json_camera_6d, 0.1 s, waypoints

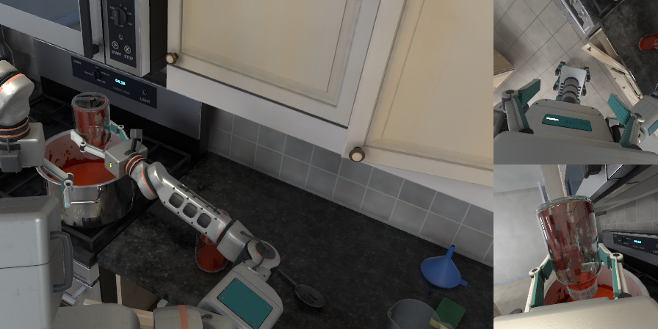R -430 -97 1483, -73 -53 43, 66 -40 64, 95. L -437 82 1056, -10 79 60, 98 -3 20, 144. Camera 2115, 10 -79 -60
{"right": {"position": [-0.430, -0.097, 1.483], "rotation": [0.165, -0.749, -0.642, 0.659, -0.401, 0.637], "gripper": 0.095}, "left": {"position": [-0.437, 0.082, 1.056], "rotation": [-0.181, -0.611, 0.770, 0.978, -0.032, 0.205], "gripper": 0.144}}

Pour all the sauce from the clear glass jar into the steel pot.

{"right": {"position": [-0.429, -0.099, 1.480], "rotation": [0.172, -0.754, -0.634, 0.659, -0.390, 0.643], "gripper": 0.075}, "left": {"position": [-0.437, 0.082, 1.056], "rotation": [-0.181, -0.612, 0.770, 0.978, -0.032, 0.205], "gripper": 0.144}}
